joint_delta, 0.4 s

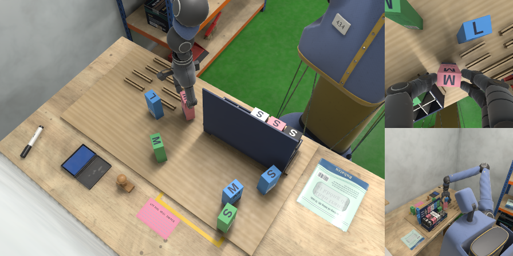R joints 131 39 -128 119 -67 22 -87, 671 -229 1035, 0 0 -100, -31 -95 0, 49, tips 0 -36 176, 15 36 178, -15 36 178. Torso joints 648. Base. Camera 1016 328 1916, -28 -43 -86, -80 60 -5

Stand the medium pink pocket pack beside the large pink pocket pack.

R559499537499456575726485t500508499i500493499m500493499 B500500500
